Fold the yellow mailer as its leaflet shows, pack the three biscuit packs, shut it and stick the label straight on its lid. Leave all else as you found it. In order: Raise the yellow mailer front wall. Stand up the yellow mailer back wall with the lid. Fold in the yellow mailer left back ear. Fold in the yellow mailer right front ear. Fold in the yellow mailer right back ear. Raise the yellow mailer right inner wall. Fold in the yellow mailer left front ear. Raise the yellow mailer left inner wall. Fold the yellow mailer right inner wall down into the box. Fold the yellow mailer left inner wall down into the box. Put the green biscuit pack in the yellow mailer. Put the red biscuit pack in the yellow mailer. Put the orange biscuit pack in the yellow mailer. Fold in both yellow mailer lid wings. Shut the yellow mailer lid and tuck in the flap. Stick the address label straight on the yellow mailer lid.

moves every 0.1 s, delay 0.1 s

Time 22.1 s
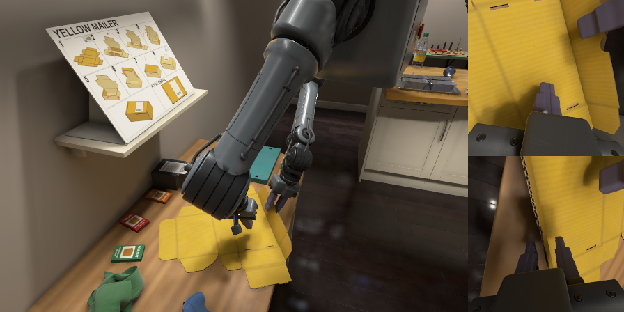C530 R533678456463592493409462483028e575577533 L513676435530591529593479470000e493572351

R501498500500500500503
R507483501
R513468503
R510475503
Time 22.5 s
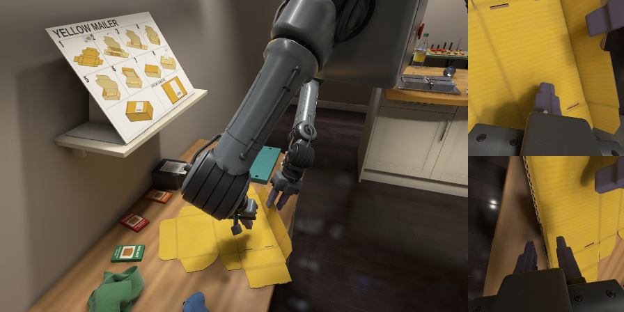C530 R536672457463592493409462483031e576576535 L513676435529591529593479470000e493572351

R504491501
hold
R500500500
hold
L498500501
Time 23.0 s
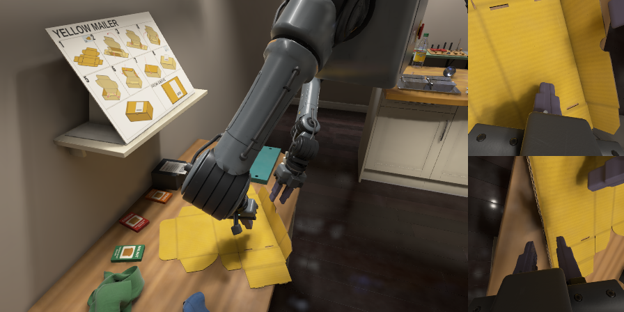C530 R538668457463592493409462483031e577574539 L513676435530591529593479470000e493572351

L493499504500499502500
L485499509501498504500e504504502
L477498514501498505500e507507504
L470497516500497506500e507508506
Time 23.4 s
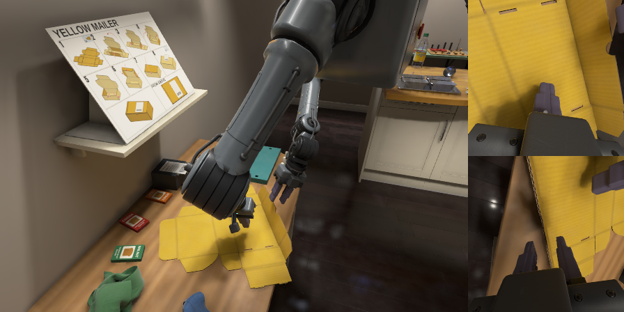C530 R537668457463592493409462483031e577574539 L509676437526592530594482472000e493573351

L462496516500496508500e508509507
L457495514500495509500e510510507
L453494511499493509500e511511508
L451494506497492508500e513511509
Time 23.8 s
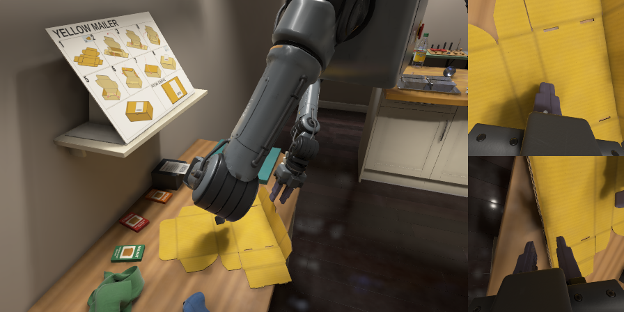C530 R538668457463592493409462483031e577574539 L493674444514594532597493477000e497577354

L450494499496491508500e515511509
L452495491495491507500e516511508
L456497482494490505500e517511507
L461498475494489503500e517510506
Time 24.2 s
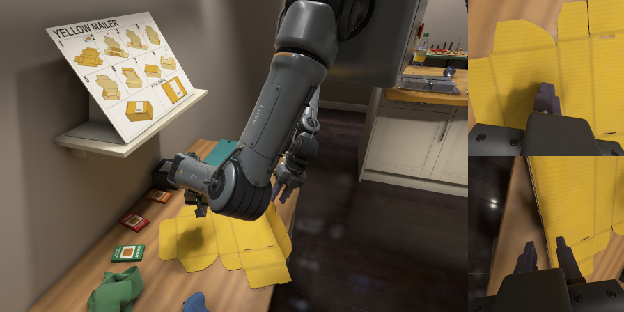C530 R538668457463592493409462483031e577574539 L469671443498597526600504492000e505583359

L468500468493490502500e517509505
L475503464493490500500e517509505
L483505464493491499500e516508505
L489505464493492498500e515506504
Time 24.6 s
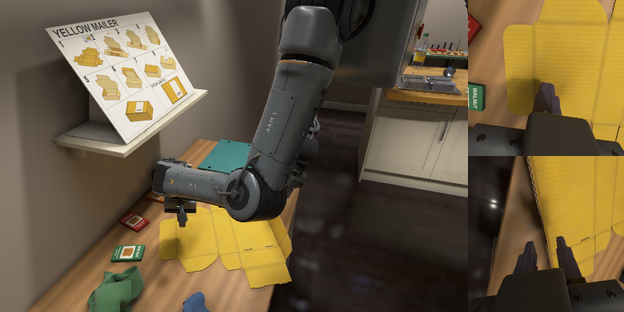C530 R538668457463592493409462483031e577575539 L456672428494599515600505508000e512587362

L494505467494493498500e513504503
L498505472495494498500e511504502
L500504478496495498500e508503502
L501503486498497498500e505502502
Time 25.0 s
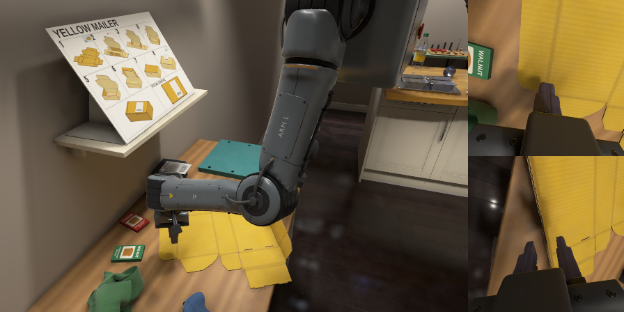C530 R538668457463592493409462483031e577574539 L454674414496600507598503517000e517589363

L500501493499499499500e503501501
hold
hold
hold
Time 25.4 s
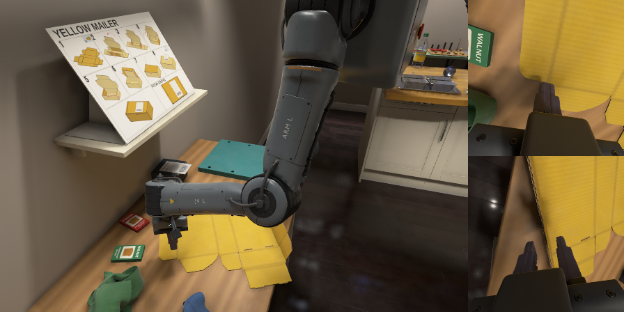C530 R538668457463592493409462483031e577574539 L454674412497600505598502519000e518589363

hold
R494489495495512499505 L480500510500500501500
R487478491490524498526 L461500519500500502500
R482479491488528498500 L453502519500500501500
R481485491487528497540 L459505514500500499500
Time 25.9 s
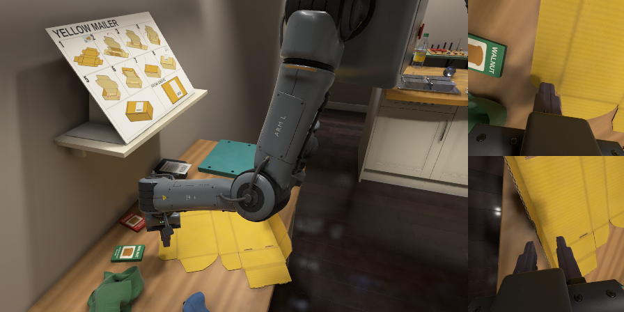C530 R534662455463592492407463508032e585579537 L443674417496600505598503519000e506587371

R480492490487528497539 L475503507
R478497492488528497540
R479502493488528497527e511514477 L501501499
R479506494488527497500e509512477
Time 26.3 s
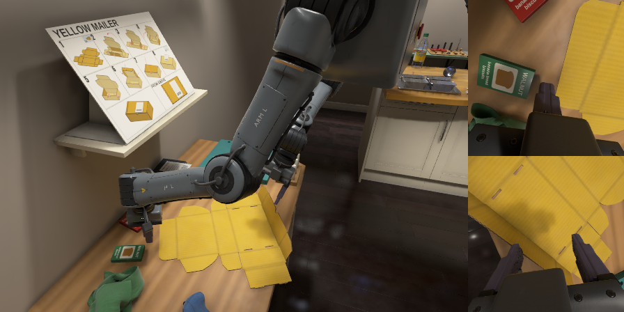C530 R525659451464593490420474553088e594586527 L434676419497600505598502519000e500585375

R479509497488527497500e510511476
R483511497487527496500e511511475
R488513498488527496500
R492514499489524496500
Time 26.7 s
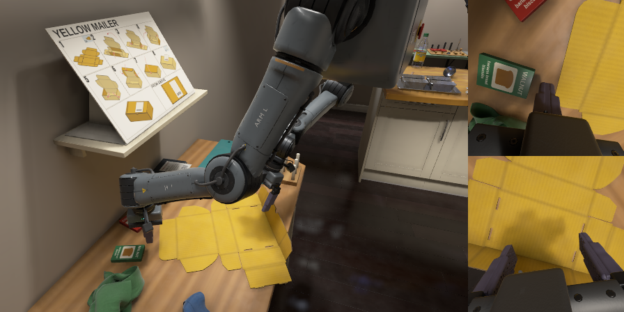C530 R516663449465593488449492586094e599591516 L434676419497600505598502519000e500585375

R497508500494514498500
hold
hold
R499500500
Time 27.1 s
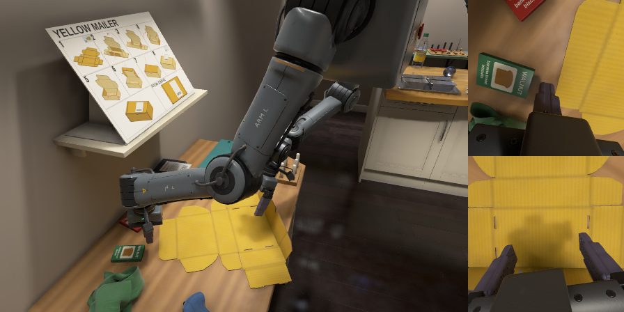C530 R515666449465593487465500594094e600592513 L434676420497600505598502519000e500585375

R500503500
R500514500
R499526501 L500502500
R499531500 L499515501
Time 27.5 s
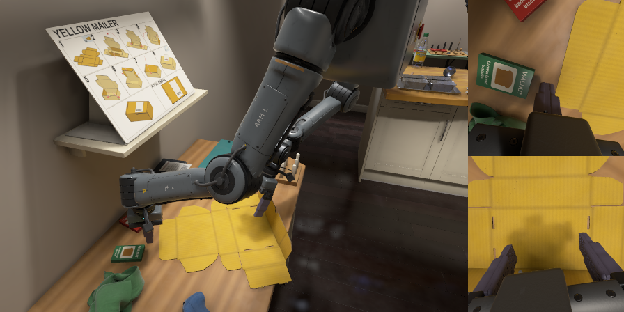C530 R515669449465593487465499594094e600592513 L434676420497600505598502519000e500585375

R499532501 L499526502
R500529501 L502525502
R500524501 L505519501
R500513500 L508510501
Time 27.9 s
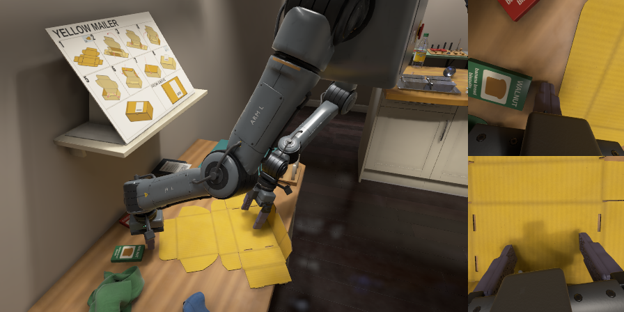C530 R514683450465593487464499593094e596593509 L434685420497600505598502519000e498585378

L510503501
R501506500 L511502501
L510499501
L507492501503500498500
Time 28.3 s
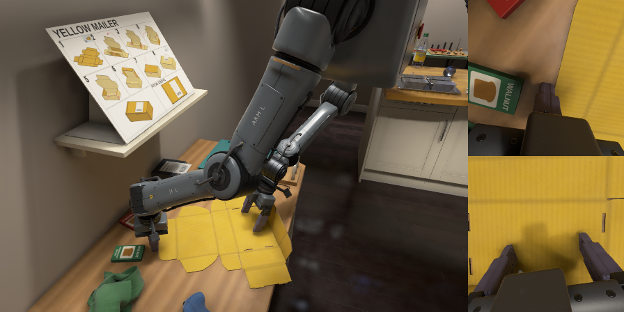C530 R514685449465593487464500593093e596593508 L437686421496600505598503519000e501586376

L506484501506500498500
L509475502510500499500
L512468502513501501500
L515465504515501501500
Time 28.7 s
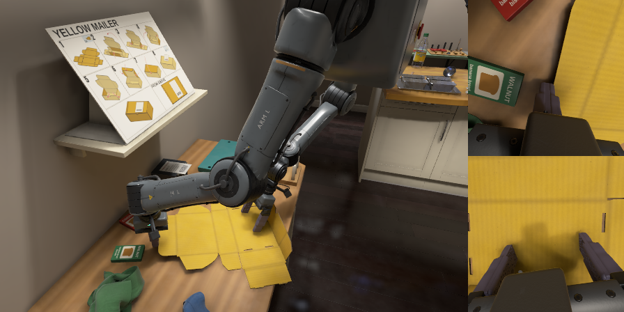C530 R514685449465593487464500593093e596593508 L438677421496599516598501519000e507587370

L519464505516500500500
L524465507517500499500e528506489
L528467508517500498500e529506492
L534471510516500498500e528503488
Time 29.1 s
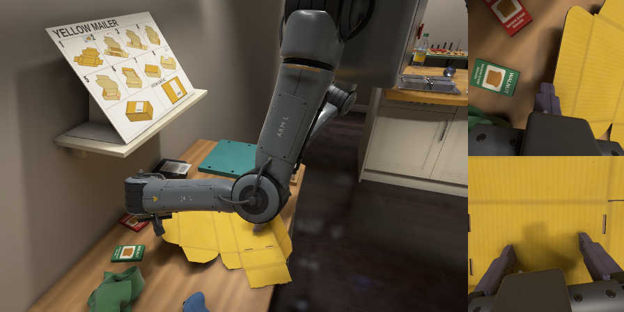C530 R514685449465593487464500593094e596593508 L444660423493592539598499520000e518589363

L537473510514500497500e524497479
L542477511509500493500e513492473
L546482512504501490500e502488470
L548486511500501488500e493485470
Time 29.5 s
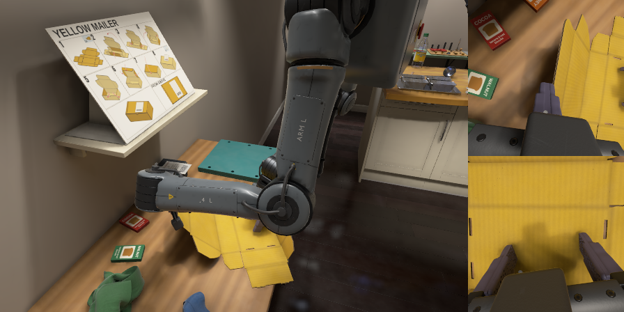C530 R514685449465593487464500593094e596593508 L459649427498585553598491520000e525586352

L549489509498502487500e486483473
L550495509495502487500e481483479
L552502510493503486500e477485486
L552509510493503487500e475488494
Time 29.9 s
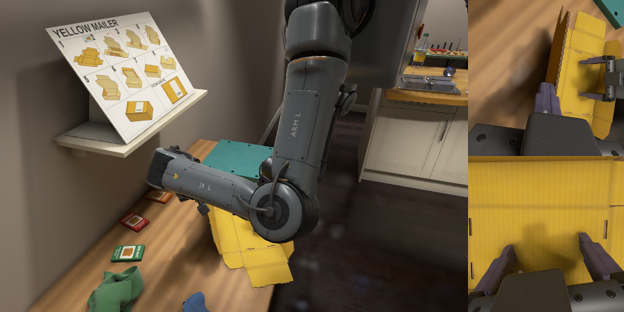C530 R514685449465593487464500593094e596593508 L481645431515587548595474519000e517579343

L547514509492504488500e474492501
L528525507492504489500e471498514
L507535505492504491500e469501524
L495536502492504495500e473503527
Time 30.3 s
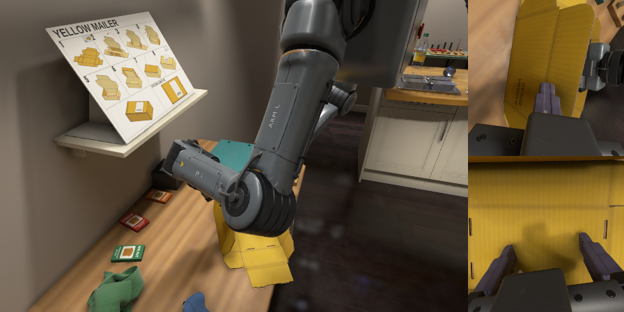C530 R514685449465593487464500593094e596593508 L496654435532588536590460518000e505578348

L489534499492504498500e481505527
L485534497493503500500
L481534496493503503500
R500506501 L477533495492503507500
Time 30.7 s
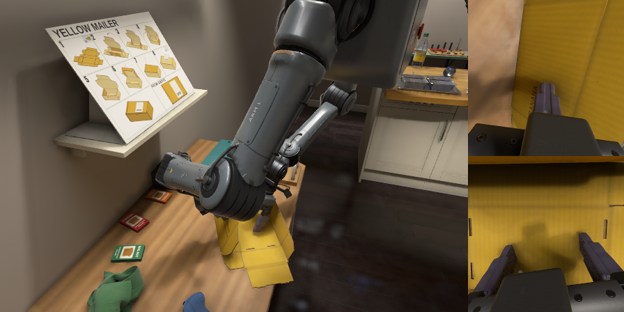C530 R514685449465593487464500593094e596593508 L492668435537590525589459517000e499579357

L475531494493502510500
L478528495493501512500
L484522496493501513500
L490512499496501510500
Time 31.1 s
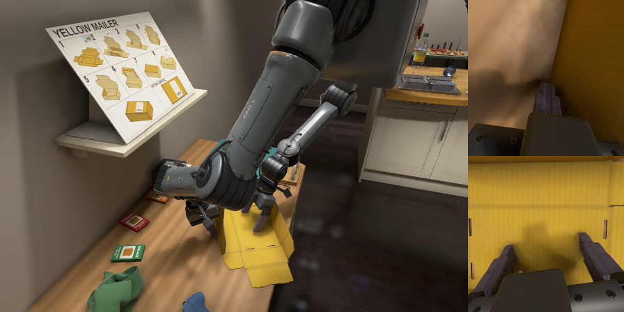C530 R514685449465593487464500593094e596593508 L482682433525596513594472518000e496581365

L497504499499500504500
hold
hold
L505504501499501507500
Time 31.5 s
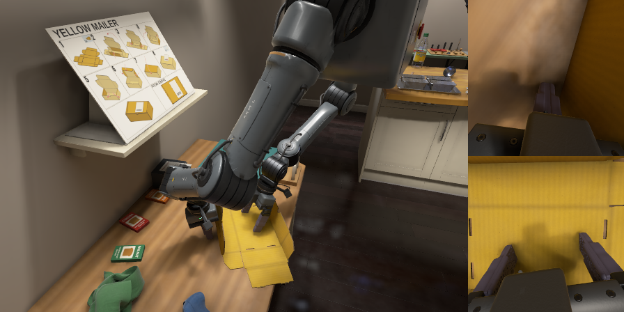C530 R514685449465593487464500593094e596593508 L479685432518598510596481519000e497581366

L510508503498501513500
L512506503499501509500
L511503504500500503500
L512503504
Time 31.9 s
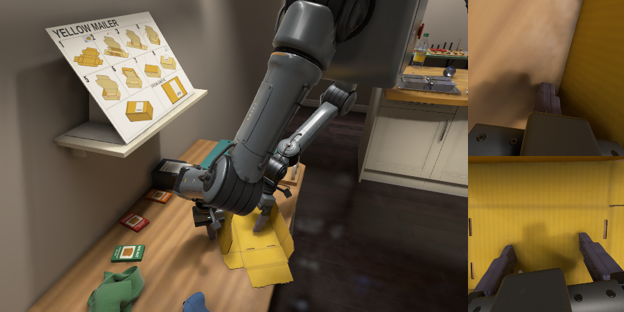C530 R514685449465593487464500593094e596593508 L482686433505600508598494518000e500582363

L514502503
L511496502
L508489502
L509485502502500498500
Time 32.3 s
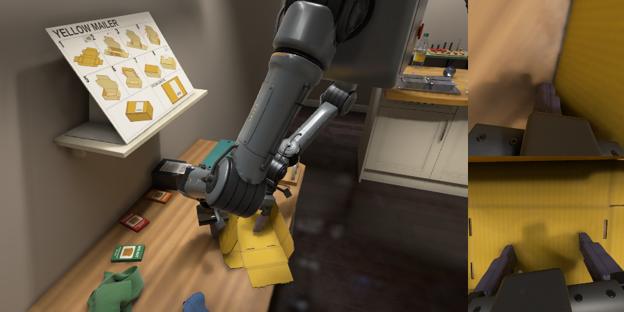C530 R514685449465593487464500593094e596593508 L484685434504600508598494518000e501582361

L511484502504500498500
L512486502504500499500
L514488503503500501500
L516490503503500503500
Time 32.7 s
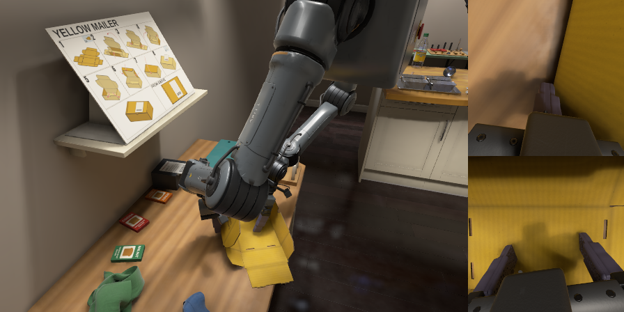C530 R514685449465593487464500593094e596593508 L487679434505599511598493518000e502581357

L518491503503500503500
L520494504503500503500
L522497504504500504500
L524500504504500504500
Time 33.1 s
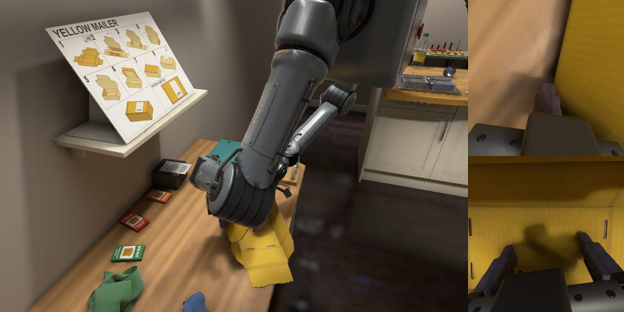C530 R514685449465593487464500593094e596593508 L491674435498599514598499518000e504579352

L525502504504500503500
L523503503505500501500
L521504503505501499500
L519506502505501497500
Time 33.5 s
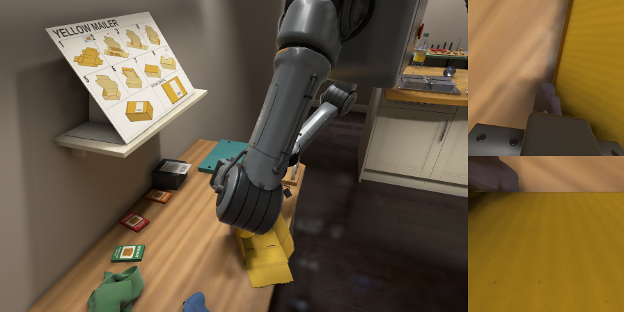C530 R514685449465593487464500593094e596593508 L500673437492597522598504518000e507578347

L521508502506500496500
L521511502506500496500
L521514502506501498500
L519515502
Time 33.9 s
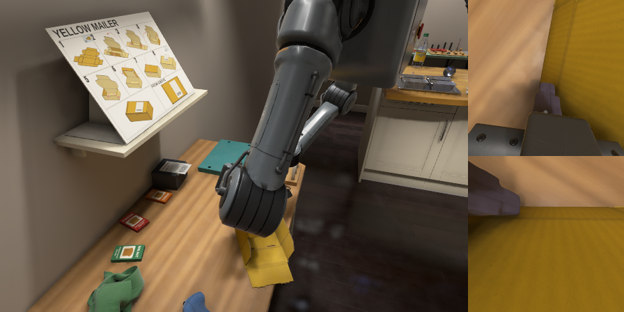C530 R514685449463592486464500593094e597592509 L504675438498596528598497518000e508577345

L518515500
L506506496
L494498490503499501500
L484497482506499499500
